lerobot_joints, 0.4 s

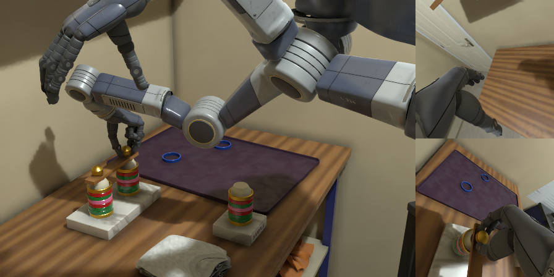R joints 41 55 -11 44 -27 -113 107, 411 -598 158, 0 0 -100, -87 -49 0, 21, tips 14 28 124, 24 64 125, 6 64 125, -10 43 56, -22 42 51. L joints -66 95 44 75 -77 -99 -6, 513 -39 508, 0 0 -100, -100 0 0, 96, tips 15 12 123, 21 -106 124, 4 -106 125, -13 -107 122, -28 -104 102. Torso joints 710. Base. Camera 571 643 721, -27 -88 -40, -95 30 -1
{"right_j1.pos": 41.3, "right_j2.pos": 55.1, "right_j3.pos": -10.6, "right_j4.pos": 44.3, "right_j5.pos": -26.7, "right_j6.pos": -113.2, "right_j7.pos": 107.0, "right_grip.pos": 21, "right_thumb_x.pos": 14.0, "right_thumb_y.pos": 28.2, "right_thumb_z.pos": 124.2, "right_index_x.pos": 24.0, "right_index_y.pos": 63.6, "right_index_z.pos": 125.1, "right_middle_x.pos": 5.6, "right_middle_y.pos": 63.8, "right_middle_z.pos": 125.2, "right_ring_x.pos": -10.1, "right_ring_y.pos": 42.7, "right_ring_z.pos": 56.1, "right_little_x.pos": -22.0, "right_little_y.pos": 41.8, "right_little_z.pos": 51.0, "left_j1.pos": -65.6, "left_j2.pos": 95.0, "left_j3.pos": 44.3, "left_j4.pos": 74.8, "left_j5.pos": -76.8, "left_j6.pos": -98.5, "left_j7.pos": -5.6, "left_grip.pos": 100, "left_thumb_x.pos": 15.1, "left_thumb_y.pos": 12.0, "left_thumb_z.pos": 123.1, "left_index_x.pos": 21.1, "left_index_y.pos": -105.7, "left_index_z.pos": 124.2, "left_middle_x.pos": 4.0, "left_middle_y.pos": -106.2, "left_middle_z.pos": 125.3, "left_ring_x.pos": -12.5, "left_ring_y.pos": -106.9, "left_ring_z.pos": 121.5, "left_little_x.pos": -28.1, "left_little_y.pos": -104.4, "left_little_z.pos": 102.2, "t1.pos": 709.5, "forward.pos": 0.0, "left.pos": 0.0, "turn_left.pos": 0.0}

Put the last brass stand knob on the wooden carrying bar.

{"right_j1.pos": 45.2, "right_j2.pos": 48.1, "right_j3.pos": -17.2, "right_j4.pos": 57.5, "right_j5.pos": -25.2, "right_j6.pos": -108.5, "right_j7.pos": 91.3, "right_grip.pos": 29, "right_thumb_x.pos": 13.7, "right_thumb_y.pos": 24.3, "right_thumb_z.pos": 124.4, "right_index_x.pos": 24.0, "right_index_y.pos": 68.0, "right_index_z.pos": 125.3, "right_middle_x.pos": 5.5, "right_middle_y.pos": 68.3, "right_middle_z.pos": 125.4, "right_ring_x.pos": -10.6, "right_ring_y.pos": 42.1, "right_ring_z.pos": 56.6, "right_little_x.pos": -21.6, "right_little_y.pos": 41.8, "right_little_z.pos": 50.9, "left_j1.pos": -65.7, "left_j2.pos": 94.8, "left_j3.pos": 44.3, "left_j4.pos": 75.0, "left_j5.pos": -76.8, "left_j6.pos": -98.5, "left_j7.pos": -5.6, "left_grip.pos": 100, "left_thumb_x.pos": 15.1, "left_thumb_y.pos": 12.0, "left_thumb_z.pos": 123.1, "left_index_x.pos": 21.1, "left_index_y.pos": -105.7, "left_index_z.pos": 124.2, "left_middle_x.pos": 4.0, "left_middle_y.pos": -106.2, "left_middle_z.pos": 125.3, "left_ring_x.pos": -12.5, "left_ring_y.pos": -106.9, "left_ring_z.pos": 121.5, "left_little_x.pos": -28.1, "left_little_y.pos": -104.4, "left_little_z.pos": 102.2, "t1.pos": 710.6, "forward.pos": 0.1, "left.pos": -0.1, "turn_left.pos": 0.0}
